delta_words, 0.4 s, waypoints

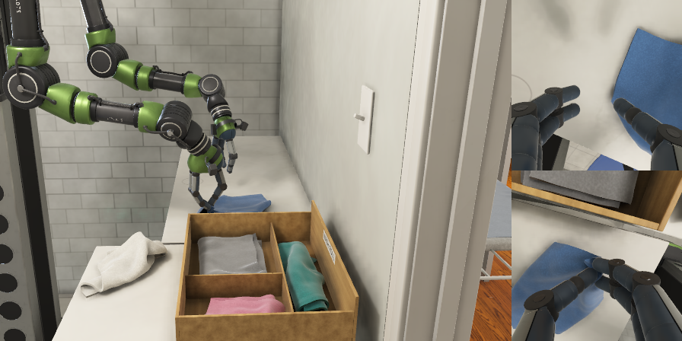R -117 514 1247, 3 100 2, -91 4 -41, 0, tips 0 -8 144, 12 4 146, -12 4 146. L -88 506 1525, 2 100 -3, 52 -3 -85, 38, tips 0 28 146, 12 -27 147, -12 -27 146. Base. Camera 602, 0 32 95, 100 -1 0

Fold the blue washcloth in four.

R right 0 open 1t500528482i500476485m500475485 L right 36 down 50 near 43 cw 11 open 1t500500500i500500499m500500500 B500500500
